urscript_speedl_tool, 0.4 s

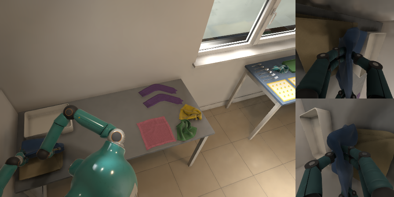R -599 1416 695, -18 81 55, 28 58 -77, 4, tips 0 -23 144, 12 -3 145, -12 -1 145. L -758 1419 631, -20 82 53, -27 -57 78, 2, tips 0 19 144, 12 -2 145, -12 0 146. Base. Camera 1567, 5 76 65, 100 -7 0

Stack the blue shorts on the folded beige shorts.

speedl(in_tool([-0.003, 0.062, 0.018, 0.07, -0.01, 0.00]), a=5) # right
rq_move(255) # right
set_thumb([0.000, 0.000, 0.000]) # right
set_index([0.000, 0.000, 0.000]) # right
set_middle([0.000, 0.000, 0.000]) # right
speedl(in_tool([0.000, -0.063, 0.016, -0.06, 0.00, 0.00]), a=5) # left
rq_move(255) # left
set_thumb([0.000, 0.000, 0.000]) # left
set_index([0.000, 0.000, 0.000]) # left
set_middle([0.000, 0.000, 0.000]) # left
set_base([0.000, 0.000, 0.000])
